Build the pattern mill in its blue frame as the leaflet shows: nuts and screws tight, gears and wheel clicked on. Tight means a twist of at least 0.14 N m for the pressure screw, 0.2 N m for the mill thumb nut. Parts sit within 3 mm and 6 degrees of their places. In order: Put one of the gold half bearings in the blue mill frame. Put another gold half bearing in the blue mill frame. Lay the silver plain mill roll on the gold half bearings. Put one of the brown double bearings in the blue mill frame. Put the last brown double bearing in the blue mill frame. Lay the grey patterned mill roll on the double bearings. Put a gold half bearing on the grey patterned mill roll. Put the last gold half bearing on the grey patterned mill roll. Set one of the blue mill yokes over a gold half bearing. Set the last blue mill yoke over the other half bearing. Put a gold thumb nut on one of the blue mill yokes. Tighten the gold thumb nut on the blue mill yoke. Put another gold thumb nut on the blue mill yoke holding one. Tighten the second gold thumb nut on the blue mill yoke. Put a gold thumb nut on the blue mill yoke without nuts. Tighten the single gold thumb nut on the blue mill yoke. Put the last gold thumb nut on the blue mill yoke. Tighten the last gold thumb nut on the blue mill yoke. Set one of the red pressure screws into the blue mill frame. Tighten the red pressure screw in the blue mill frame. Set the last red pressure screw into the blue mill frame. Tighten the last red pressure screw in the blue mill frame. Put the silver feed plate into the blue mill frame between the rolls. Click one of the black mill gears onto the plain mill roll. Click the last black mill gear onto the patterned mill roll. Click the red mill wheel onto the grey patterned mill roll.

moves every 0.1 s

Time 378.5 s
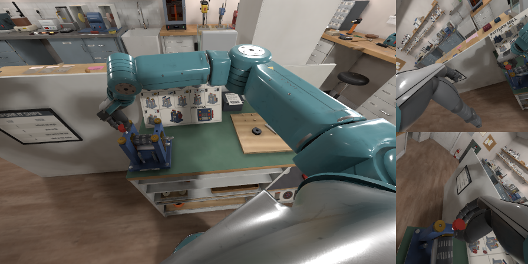C547 R434581328500600500411500546024t511527624i524565625m506567625e529534329 L406514275500600500550500413096t515512623i521394624m504394625e379512214 E470548

R499500500500505500500
R499500500500505500500
R499500500500506500500t513526491m500489495
R500500500500499500500
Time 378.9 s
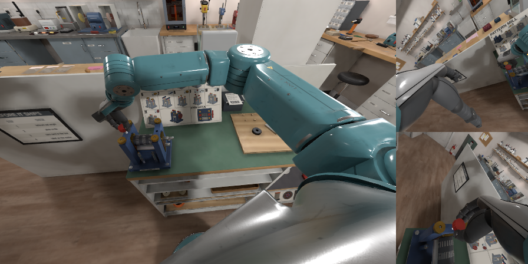C547 R434581327500600500414500551024t511527624i524565625m507567625e528533329 L406514275500600500550500413096t515512623i521394624m504394625e379512214 E470548

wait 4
Rt510518495i498492498m499492497
Rt503505499i499498499m500497499
Rt500499500i500501500m500501500
Rt500499500i500501500m500501500
Rt501499500i500502500m500502500
